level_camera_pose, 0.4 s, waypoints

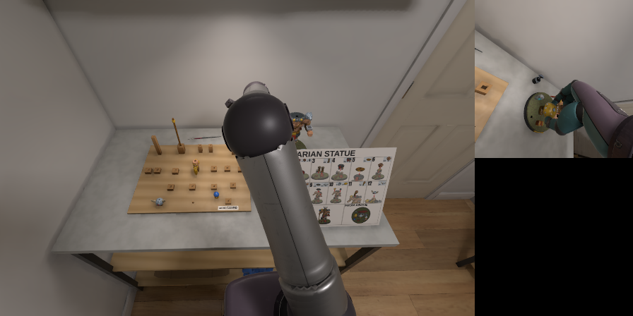R 117 547 659, 25 97 -5, 22 -1 98, 15, tips 15 26 124, 15 67 125, 6 45 62, -10 43 56, -22 42 51. Base. Camera 759, 0 75 66, 100 0 0
R529637415525597495522499598015t500500500i500500500m500500500r500500500l500500500 B500500500

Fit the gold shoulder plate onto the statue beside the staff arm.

R547627427525597496522498598000t501520494i503480494m500499501l501499501
